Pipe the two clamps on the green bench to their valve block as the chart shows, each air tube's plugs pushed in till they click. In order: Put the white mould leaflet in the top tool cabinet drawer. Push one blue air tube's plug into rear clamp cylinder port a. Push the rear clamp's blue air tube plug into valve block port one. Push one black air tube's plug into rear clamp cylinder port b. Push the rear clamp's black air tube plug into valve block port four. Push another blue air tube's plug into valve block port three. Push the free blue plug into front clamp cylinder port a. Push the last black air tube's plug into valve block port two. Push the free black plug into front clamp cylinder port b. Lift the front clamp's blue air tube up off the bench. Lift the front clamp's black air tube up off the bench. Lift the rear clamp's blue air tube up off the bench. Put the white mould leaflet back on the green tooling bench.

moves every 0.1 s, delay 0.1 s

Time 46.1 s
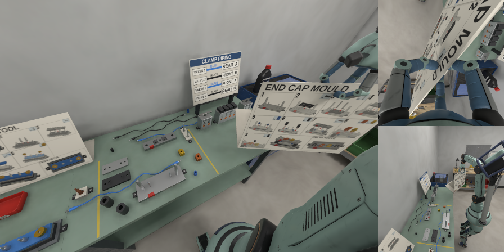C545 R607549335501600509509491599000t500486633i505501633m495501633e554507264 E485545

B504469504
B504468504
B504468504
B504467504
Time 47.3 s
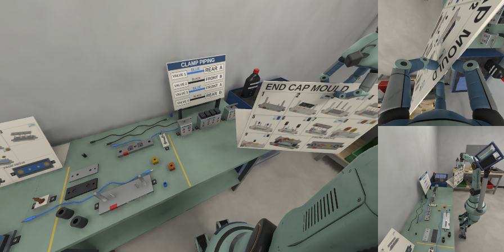C545 R607549335501600509509491599000t500486633i505501633m495501633e553508264 E485545

B505460505
B505461505
B505460505
B505460504
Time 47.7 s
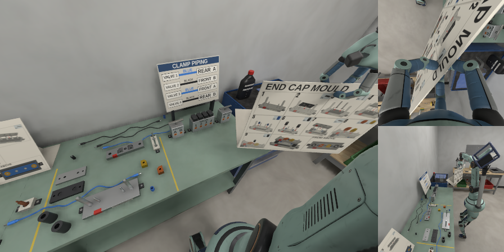C545 R607549335501600509509491599000t500486633i505501633m495501633e553508264 E485545

B505459505
B506459505
B506459505
B505459505
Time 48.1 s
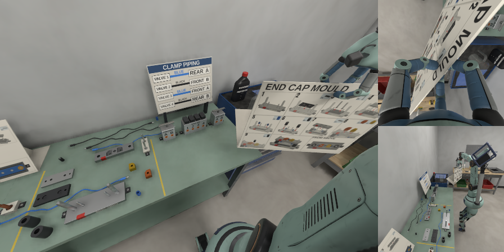C545 R607549335501600509509491599000t500486633i505501633m495501633e553508264 E485545

B505459505
B505458505
B505457505
B505458505
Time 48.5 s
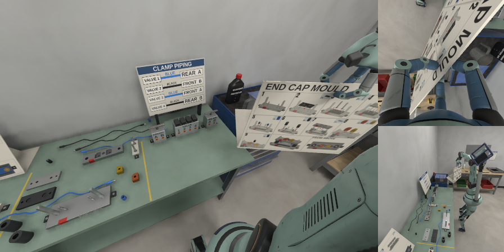C545 R607549335501600509509491599000t500486633i505501633m495501633e553508264 E485545

B506458505
B506458505
B505459505
B505459505
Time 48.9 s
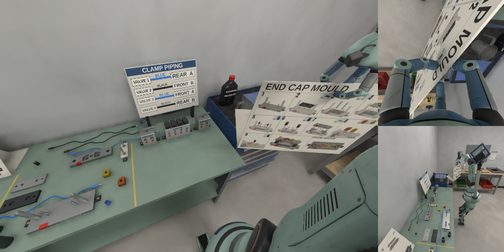C545 R607549335501600509509491599000t500486633i505501633m495501633e553508264 E485545

B505459505
B506459505
B506459505
B505460505
